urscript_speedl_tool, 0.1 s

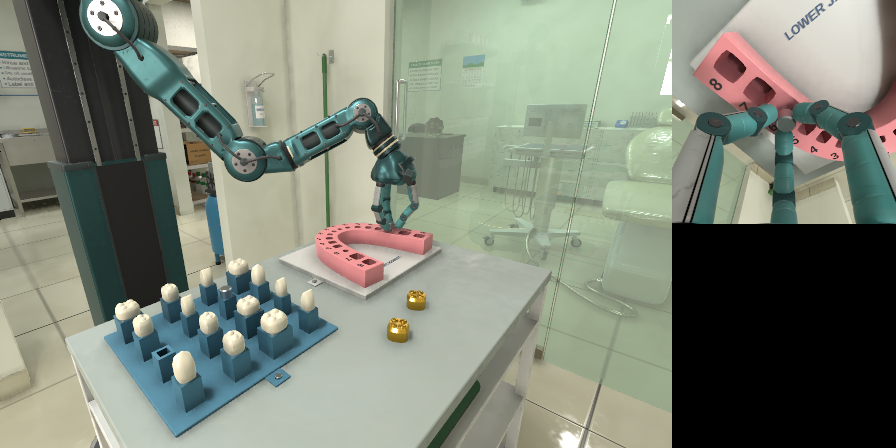R 122 256 763, 0 100 -1, -94 0 34, 18, tips 0 -16 153, 16 9 153, -15 9 152. Base. Camera 321, -1 32 95, 100 2 0

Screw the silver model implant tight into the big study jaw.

speedl(in_tool([-0.004, -0.001, 0.006, 0.02, -0.02, 0.54]), a=5)
rq_move(254)
set_thumb([0.000, 0.019, 0.002])
set_index([0.006, 0.010, 0.001])
set_middle([-0.010, 0.001, 0.003])
set_base([0.000, 0.000, 0.00])
